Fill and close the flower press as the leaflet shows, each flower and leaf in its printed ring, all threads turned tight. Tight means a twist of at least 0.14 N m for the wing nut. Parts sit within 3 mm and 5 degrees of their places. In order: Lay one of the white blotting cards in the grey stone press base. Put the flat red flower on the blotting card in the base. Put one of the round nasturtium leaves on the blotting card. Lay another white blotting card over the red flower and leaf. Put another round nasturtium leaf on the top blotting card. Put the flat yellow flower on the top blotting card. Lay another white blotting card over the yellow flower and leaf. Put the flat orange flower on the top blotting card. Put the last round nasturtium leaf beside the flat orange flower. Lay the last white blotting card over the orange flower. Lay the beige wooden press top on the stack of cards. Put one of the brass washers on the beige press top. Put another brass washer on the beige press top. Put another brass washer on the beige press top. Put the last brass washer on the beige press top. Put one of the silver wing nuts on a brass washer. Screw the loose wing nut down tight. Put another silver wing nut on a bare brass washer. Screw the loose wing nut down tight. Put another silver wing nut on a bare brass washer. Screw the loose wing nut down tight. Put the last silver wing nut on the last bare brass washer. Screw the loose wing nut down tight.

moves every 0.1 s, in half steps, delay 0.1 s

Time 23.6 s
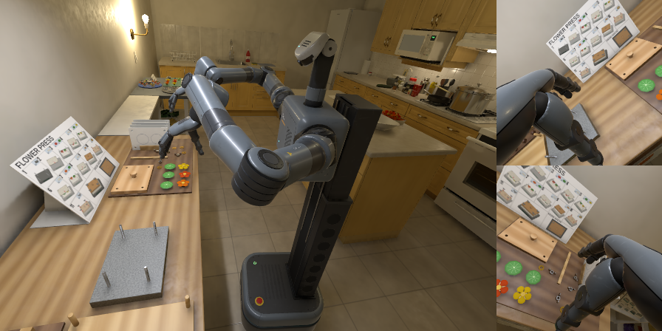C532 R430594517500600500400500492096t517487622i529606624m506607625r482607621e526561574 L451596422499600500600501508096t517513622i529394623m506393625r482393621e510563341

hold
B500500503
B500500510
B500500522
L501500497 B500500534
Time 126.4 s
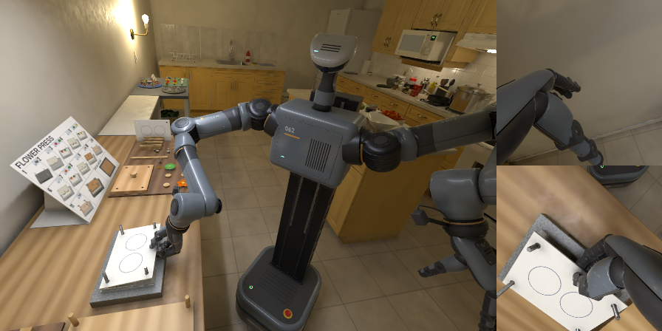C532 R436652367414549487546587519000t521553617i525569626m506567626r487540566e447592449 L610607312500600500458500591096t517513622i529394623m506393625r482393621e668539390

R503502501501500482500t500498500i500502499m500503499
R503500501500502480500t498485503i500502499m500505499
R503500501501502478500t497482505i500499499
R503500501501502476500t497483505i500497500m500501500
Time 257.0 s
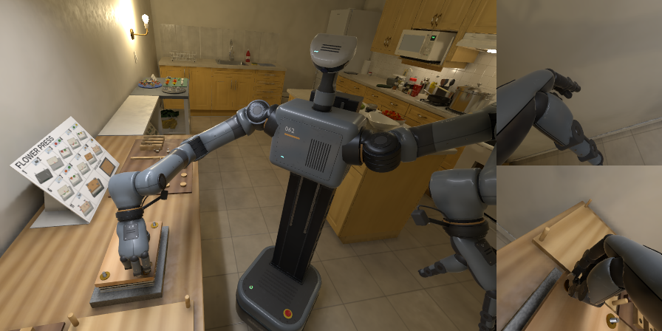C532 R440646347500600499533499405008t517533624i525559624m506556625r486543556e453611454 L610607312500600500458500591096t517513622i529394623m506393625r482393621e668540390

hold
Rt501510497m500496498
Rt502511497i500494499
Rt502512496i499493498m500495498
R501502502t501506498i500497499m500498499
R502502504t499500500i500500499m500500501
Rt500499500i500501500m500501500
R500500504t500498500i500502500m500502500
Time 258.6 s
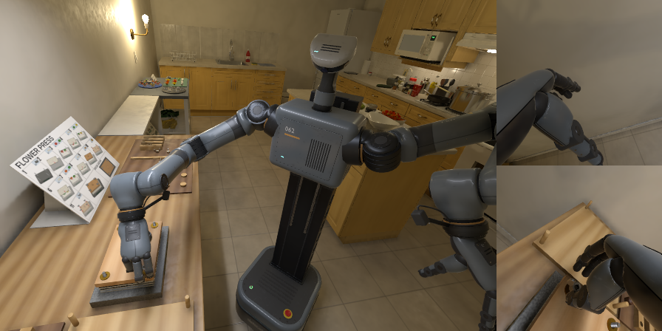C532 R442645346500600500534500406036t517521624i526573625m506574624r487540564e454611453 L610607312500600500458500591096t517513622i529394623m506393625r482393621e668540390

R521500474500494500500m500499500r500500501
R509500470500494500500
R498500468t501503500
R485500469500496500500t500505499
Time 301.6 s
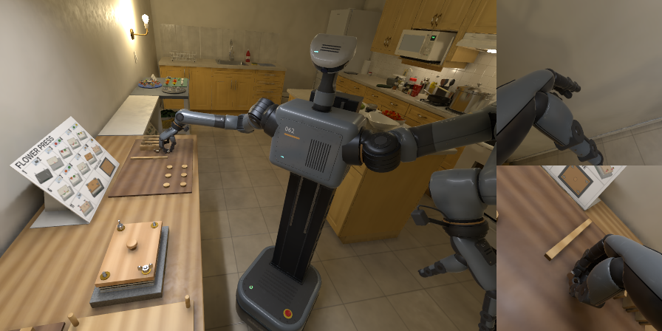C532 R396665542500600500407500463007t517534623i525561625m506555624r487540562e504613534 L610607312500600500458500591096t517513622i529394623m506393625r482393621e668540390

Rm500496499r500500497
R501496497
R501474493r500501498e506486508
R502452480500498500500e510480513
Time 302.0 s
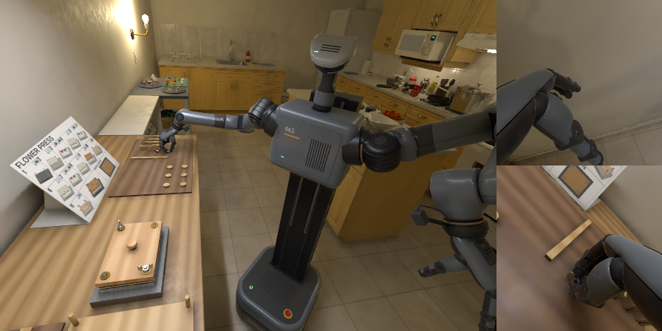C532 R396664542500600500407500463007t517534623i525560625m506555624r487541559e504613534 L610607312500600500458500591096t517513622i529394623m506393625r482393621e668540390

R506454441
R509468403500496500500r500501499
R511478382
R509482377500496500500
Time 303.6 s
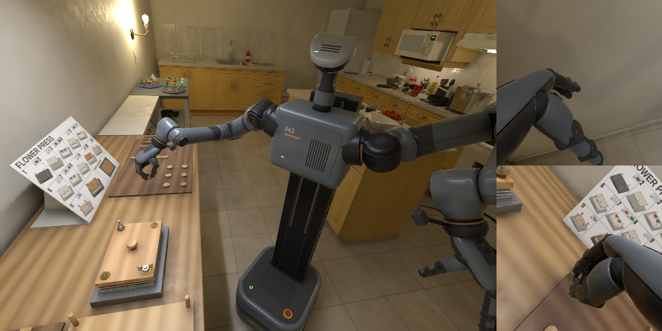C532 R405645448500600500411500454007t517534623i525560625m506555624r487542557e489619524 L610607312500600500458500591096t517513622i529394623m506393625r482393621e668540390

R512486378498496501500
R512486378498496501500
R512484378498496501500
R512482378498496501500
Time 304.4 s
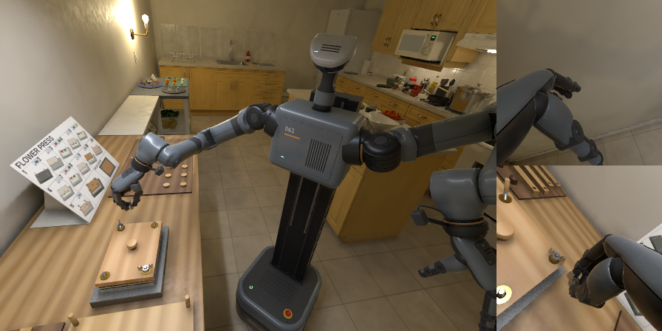C532 R409639396501600500414500449007t517534623i525560625m506555624r487542557e461619493 L610607312500600500458500591096t517513622i529394623m506393625r482393621e667539390

R512484378498496501500
R512484378498496501500
R513484377498496501500
R514486379498496501500
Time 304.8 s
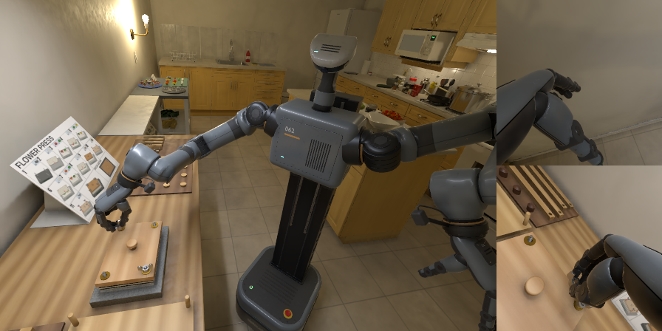C532 R411635369500600500415500447007t517534623i525560625m506555624r487542557e456617469 L610607312500600500458500591096t517513622i529394623m506393625r482393621e667539390

R512486380498496501500
R512490389498496501500
R508510421
R504528457498498501500
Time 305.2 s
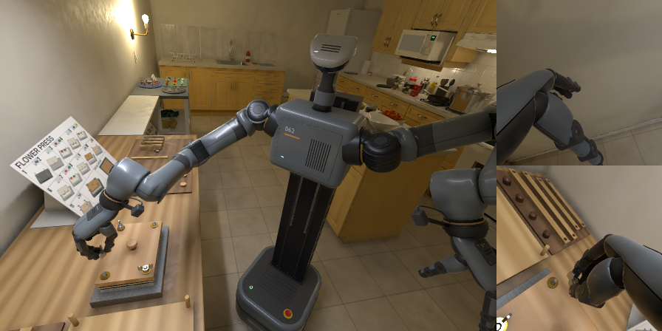C532 R414633345500600500417500445007t517534623i525560625m506555624r487542557e456612445 L610607312500600500458500591096t517513622i529394623m506393625r482393621e668539390

R502526484
hold
hold
hold
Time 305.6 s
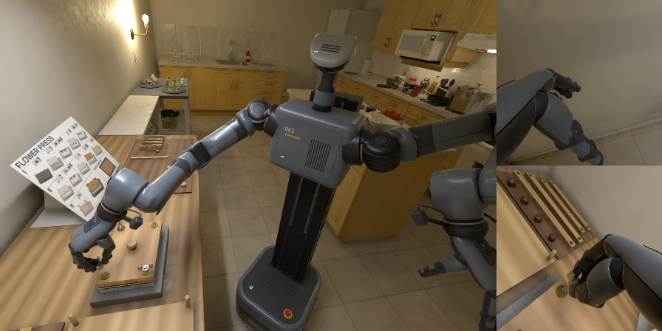C532 R414637341500600499417500444007t517534623i525560625m506555624r487542557e458612440 L610607312500600500458500591096t517513622i529394623m506393625r482393621e668539390

hold
R501514502
R500528504
R502530504
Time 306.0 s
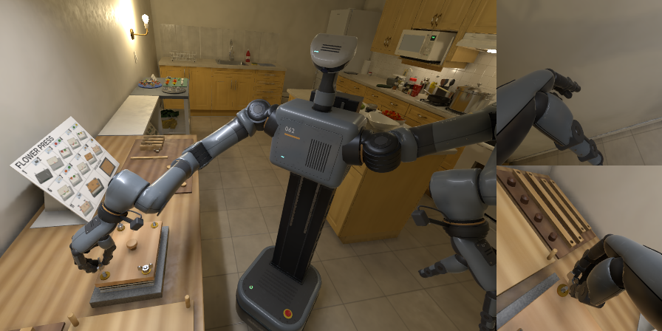C532 R414639342500600499417499444007t517534623i525560625m506555624r487542557e458613441 L610607312500600500458500591096t517513622i529394623m506393625r482393621e667539390

R501522502t502509498i499492497m500497499r500501499
R503512501
R502504499
Rt501509498i499493498m500498499
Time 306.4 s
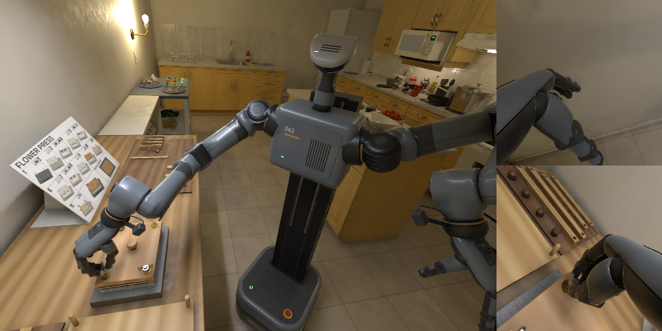C532 R414643342500600499417499444007t517533623i525559624m506554624r486543556e459615442 L610607312500600500458500591096t517513622i529394623m506393625r482393621e667539390

Rt501507498i500494498m500500499
hold
R498502501m500499500
R499506503502498499500
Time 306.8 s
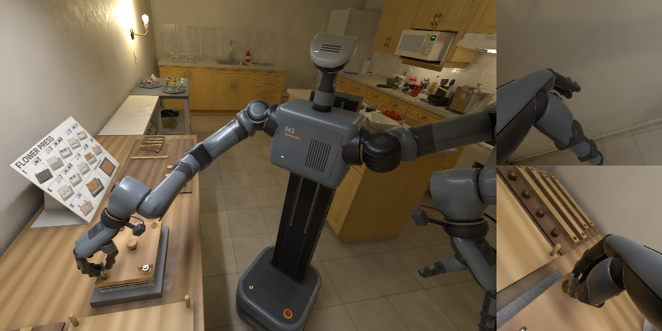C532 R414643342500600499417499444008t517533623i525560624m506555624r486543556e459615442 L610607312500600500458500591096t517513622i529394623m506393625r482393621e667539390

R501510502
R500510500
R500512500
R500510500
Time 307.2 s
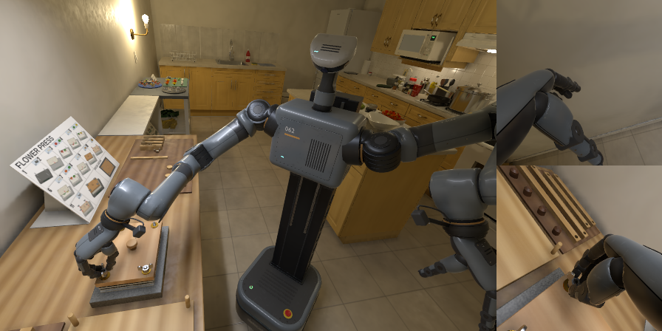C532 R414645342500600500418500443008t517533623i525560624m506555625r486543556e460615442 L610607312500600500458500591096t517513622i529394623m506393625r482393621e668539390

R500506500
hold
R501502502t501508498m500498499
Rt501509498i499493498
Rt501507498i500494498
R503502501t500502500i500498500m500499500
R504500500t500499500i500501500m500501500
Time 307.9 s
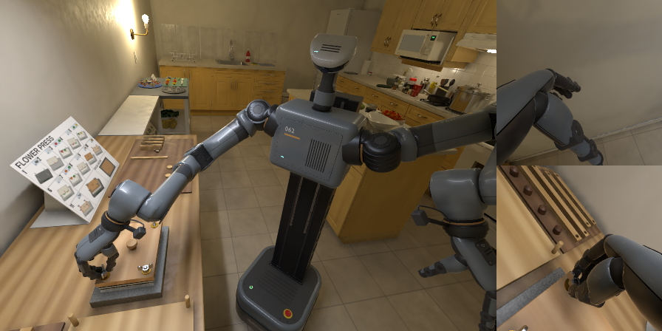C532 R414646342500600500418500443007t517533623i525560624m506555625r486543556e460615442 L610607312500600500458500591096t517513622i529394623m506393625r482393621e667539390

Rt500498500i500501500m500501500
R504500498t500497500i500501500m500502500
R504498498t500497500i500502500m500502500
R502496499498500501500t500494500i500505500m500507500r500499502e494494502
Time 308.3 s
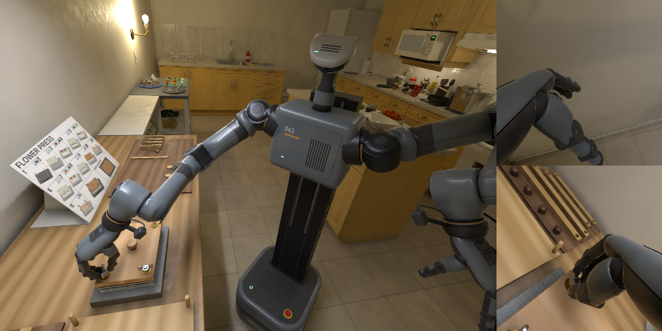C532 R414646342500600500417500444012t516531623i525562625m506557625r486543556e460615442 L610607312500600500458500591096t517513622i529394623m506393625r482393621e667539390

R497494497t500490500i501512499m500515499r500499505
R492492492i501509500m500518499r500499505
R496496480500498500500t500495500i500504500m500510500r500499505
R500498470500496500500m500502500r500499505
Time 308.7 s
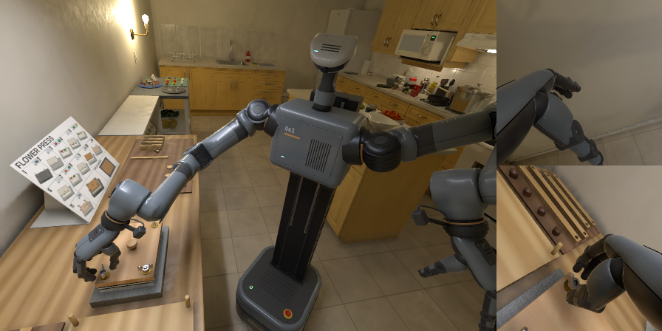C532 R414645341500600499417500444033t516522624i526573625m506571624r487542560e459614442 L610607312500600500458500591096t517513622i529394623m506393625r482393621e667539390

R495498467500496500500r500499504
R485498469500496500500m500498500r500499503
R475500478500494500500
R468500490
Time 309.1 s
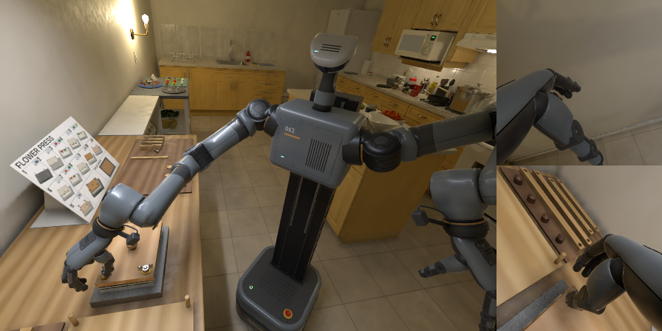C532 R413644335500600500419500441037t516519624i526572625m506573624r487541566e461611435 L610607312500600500458500591096t517513622i529394623m506393625r482393621e667539390

R467500503498496501500t501503500
R469500513498496501500t500505500
R477502527500496500500
R484502535500494500500t498504499
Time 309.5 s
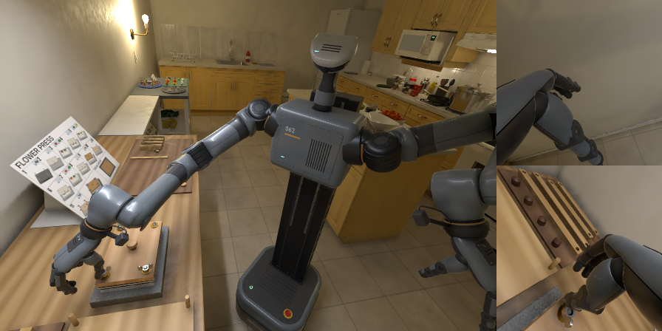C532 R407644334500600499421500438037t519519624i526572625m506573624r487540566e460608433 L610607312500600500458500591096t517513622i529394623m506393625r482393621e668539390

R498502538t497502499
R513502536500496500500
R524502527500494500500t497497500
R531502513500494500500t498495501
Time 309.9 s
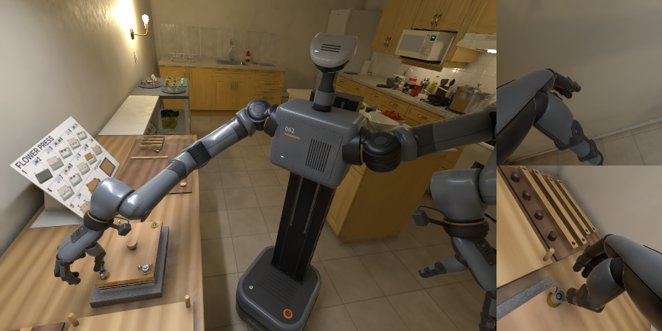C532 R406644341500600499423500436029t517526623i526572625m506573624r487540566e458611440 L610607312500600500458500591096t517513622i529394623m506393625r482393621e667539390

R535500496500494500500t499494501
R536500483502494499500t500495501
R527500471t501496501 L502500499
R514500466500496500500t502497500
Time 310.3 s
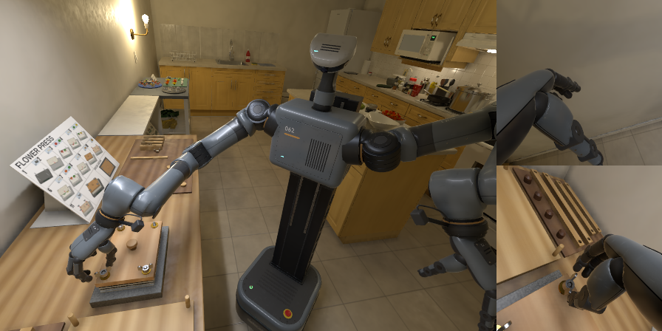C532 R413645341500600499426500433034t514522623i526572625m506573624r487540566e458614443 L609607312500600500458500591096t517513622i529394623m506393625r482393621e667539390

R501498465498494501500 L503500501
R489498468500494500500t503500500
R475500478500496500500t503502500 L500500500
R469500487500496500500t502504500
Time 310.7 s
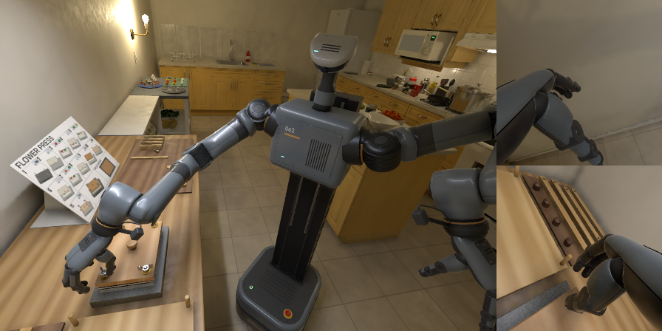C532 R413645334500600500429500430040t515516624i526572625m506573624r487540566e460611436 L610607313500600500458500591096t517513622i529394623m506393625r482393621e668539390

R465500504498496501500t501506500 L497500499
R468500516498496501500t500507500 L497500499
R472502527500496500500t499506499
R483502533500496500500t498505499
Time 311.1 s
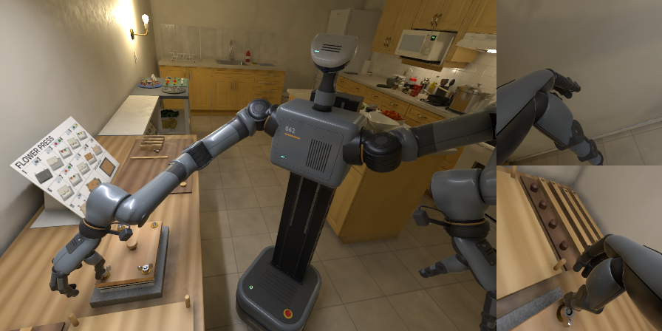C532 R408644333500600499431500427037t519519624i526572625m506573624r487540566e459608434 L610607312500600500458500591096t517513622i529394623m506393625r482393621e668539390

R498502538500496500500t497502499
R511502537500494500500t496500500e486514545
R522504527t496496500e490514539
R531504517502496499500t496494501
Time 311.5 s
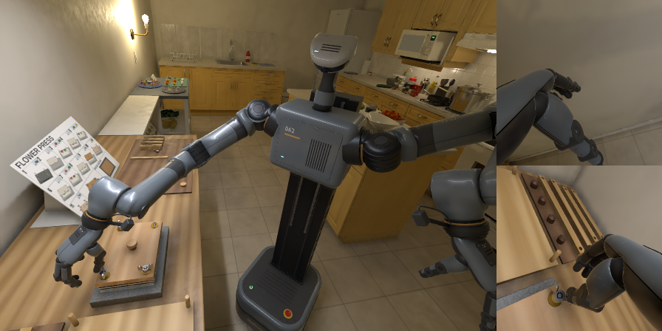C532 R407644339500600499434499425028t518527622i526572625m506573624r487540566e457610441 L610607312500600500458500591096t517513622i529394623m506393625r482393621e668539390

R535502501502494499500t498493501
R533500486500494500500t500494501
R530500472500494500500
R518500466500494500500t502497501
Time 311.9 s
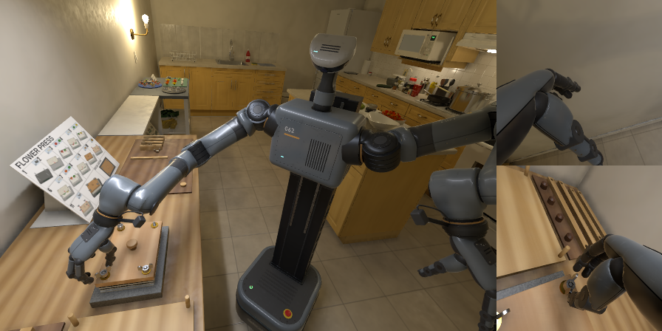C532 R413645341500600499436500423034t514522623i526572625m506573624r487540566e457613444 L609607312500600500458500591096t517513622i529394623m506393625r482393621e667539390

R502498464t503499501 L503500501
R489500468500496500500
R477500477500496500500t503503500 L500500500
R470500486498496501500t503505499
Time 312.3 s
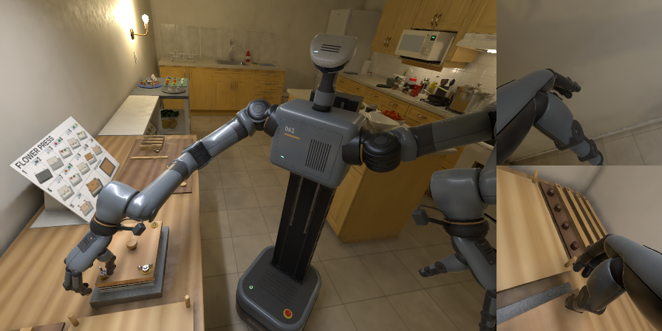C532 R414645334501600500439500421040t515516624i526572625m506573624r487540566e459610438 L610607312500600500458500591096t517513622i529394623m506393625r482393621e667539390

R465500499498496501500t502506499 L497500499
R464500513500496500500t501507499
R472500527500496500500t499506499
R482500534501494502500t497505499
